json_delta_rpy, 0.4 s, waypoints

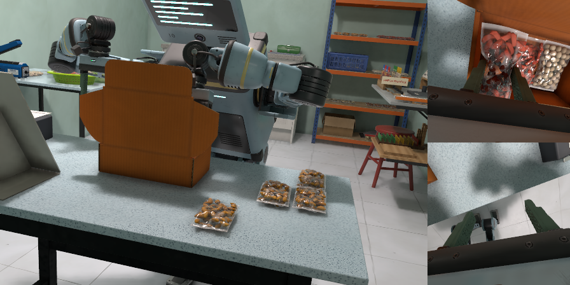R 437 -269 153, 9 0 -100, 0 -100 0, 86. L 554 110 113, 27 4 -96, 11 -99 -1, 43. Base. Camera 1518 572 382, -90 -35 -26, -39 92 8

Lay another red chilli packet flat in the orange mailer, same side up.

{"right": {"position": {"x": 0.8, "y": -0.1, "z": -0.6}}, "left": {"position": {"x": 7.7, "y": 0.4, "z": -61.3}, "rotation": {"roll": -0.2, "pitch": 0.2, "yaw": 0.6}}, "base": {"forward": 0.2, "left": 0.3, "turn_left": 0.0}}
